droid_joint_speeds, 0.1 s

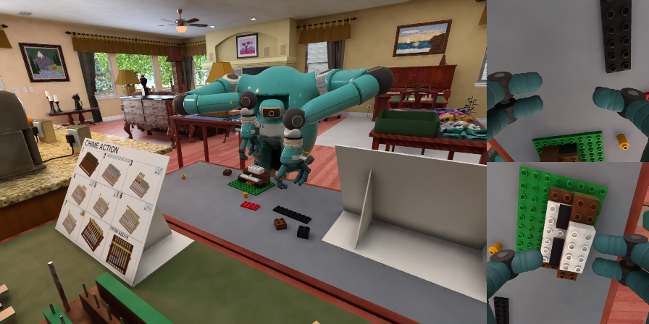R joints 81 37 -68 118 80 -95 -78, 336 -32 113, 0 0 -100, -99 11 0, 41, tips 0 -30 130, 12 29 130, -12 28 130. L joints 90 56 -91 99 -88 70 27, 463 172 68, -1 -1 -100, 82 -57 -1, 42, tips 0 30 129, 12 -29 131, -12 -29 131. Torso joints 480. Base. Camera 1237 320 436, -87 -37 -33, -38 93 -4

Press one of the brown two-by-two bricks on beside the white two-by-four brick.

[0.00, -0.01, 0.00, -0.03, 0.00, 0.00, -0.02, 0.67, 0.000, 0.000, 0.000, 0.000, 0.000, 0.000, 0.000, 0.000, 0.000, -0.01, 0.00, 0.00, -0.02, 0.01, 0.00, -0.02, 0.67, 0.000, 0.000, 0.000, 0.000, 0.000, 0.000, 0.000, 0.000, 0.000, 0.000, -0.063, -0.073, -0.33]
